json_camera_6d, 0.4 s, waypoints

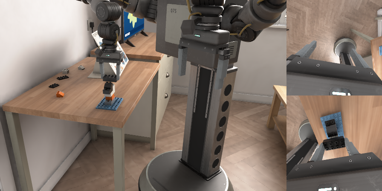R -152 -87 1163, -2 91 41, -98 -10 17, 62. L 143 -47 643, -2 92 40, -62 -32 72, 110. Base. Camera 516, 2 -92 -40
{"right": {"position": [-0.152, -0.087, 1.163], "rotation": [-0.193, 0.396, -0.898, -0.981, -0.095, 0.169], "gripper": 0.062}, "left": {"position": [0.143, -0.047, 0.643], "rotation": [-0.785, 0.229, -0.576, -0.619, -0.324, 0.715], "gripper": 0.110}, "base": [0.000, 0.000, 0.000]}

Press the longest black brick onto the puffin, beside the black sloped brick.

{"right": {"position": [-0.153, -0.073, 1.166], "rotation": [-0.193, 0.388, -0.901, -0.981, -0.093, 0.170], "gripper": 0.052}, "left": {"position": [0.143, -0.047, 0.643], "rotation": [-0.785, 0.229, -0.576, -0.619, -0.324, 0.715], "gripper": 0.110}, "base": [0.000, 0.000, 0.000]}
